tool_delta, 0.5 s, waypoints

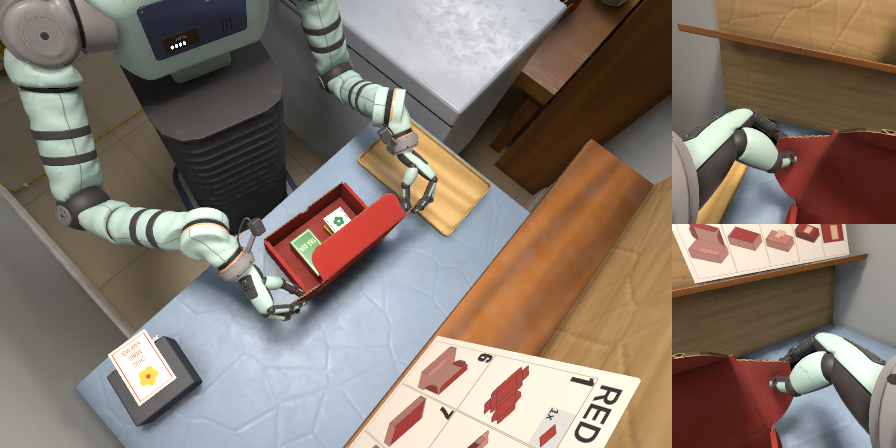R 0 733 135, 82 57 5, 7 0 -100, 3, tips 13 30 105, 18 46 106, 3 47 106. L 223 733 326, -19 58 -80, -97 0 23, 0, tips 12 -32 104, 17 -43 105, 4 -46 105. Base. Camera 903, 9 93 36, 100 -9 0

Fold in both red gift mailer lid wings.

R499484496468500523497t502521491i499488494m500493496 L498516495533500478499t504480491i499509495m500507496 B500500500
